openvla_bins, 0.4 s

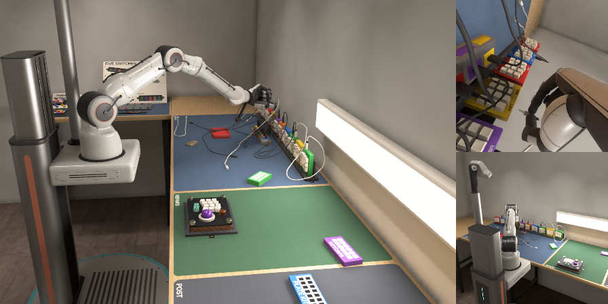R 252 -240 2117, 94 23 24, -13 -40 91, 0, tips 25 54 155, 28 76 157, 9 65 87, -15 62 78, -32 60 71. Base. Camera 659, 1 -94 -35

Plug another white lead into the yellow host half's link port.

127 127 129 128 128 128 0 128 125 130 128 131 130 128 128 130 128 126 130 128 127 129 128 128 128
